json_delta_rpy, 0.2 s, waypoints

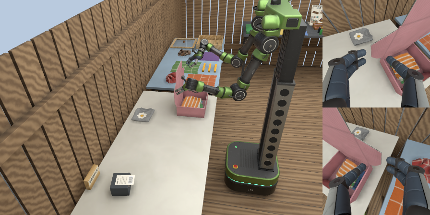R 640 -227 309, 66 38 -65, 50 -86 0, 46, tips 0 -32 145, 12 31 146, -12 31 147. L 641 226 307, 65 -39 -65, -51 -86 1, 46, tips 0 32 146, 12 -31 147, -12 -31 147. Base. Camera 305 1863 1299, 24 -79 -56, -97 -24 -7

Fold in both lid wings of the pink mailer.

{"right": {"position": {"x": 14.6, "y": 6.7, "z": -10.1}, "rotation": {"roll": -0.3, "pitch": 0.4, "yaw": 2.5}, "thumb": {"thumb_x": 0.0, "thumb_y": -0.2, "thumb_z": 0.0}, "index": {"index_x": 0.0, "index_y": 0.3, "index_z": 0.0}, "middle": {"middle_x": 0.0, "middle_y": 0.3, "middle_z": 0.0}}, "left": {"position": {"x": 14.0, "y": -5.8, "z": -9.1}, "rotation": {"roll": 0.3, "pitch": 0.4, "yaw": -2.5}, "grip": 0.37, "thumb": {"thumb_x": 0.0, "thumb_y": 0.2, "thumb_z": 0.0}, "index": {"index_x": 0.0, "index_y": -0.3, "index_z": 0.0}, "middle": {"middle_x": 0.0, "middle_y": 0.5, "middle_z": 0.0}}, "base": {"forward": 0.0, "left": -0.1, "turn_left": 0.0}}
